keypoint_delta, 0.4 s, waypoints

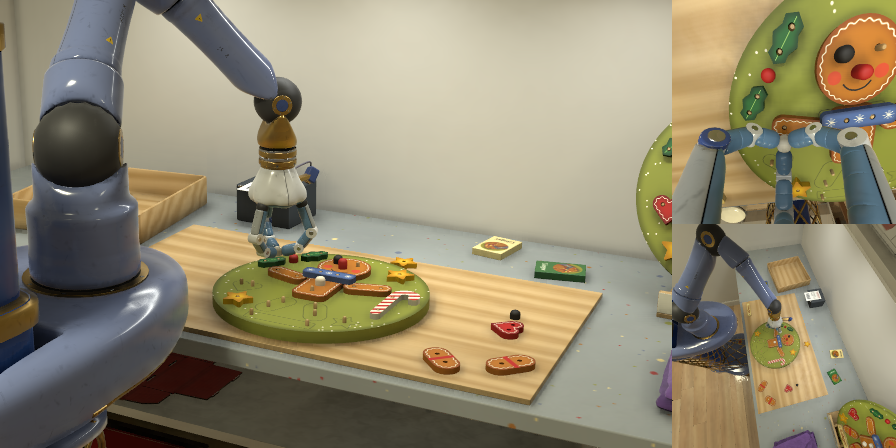R -85 586 1680, 0 100 0, 42 0 -91, 12, tips 0 -14 132, 13 6 132, -13 7 132. Base. Camera 650, 0 30 95, 100 -2 0

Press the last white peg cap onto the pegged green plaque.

R548503422506499487496499509t500501499i498499499m502498498 B500500500
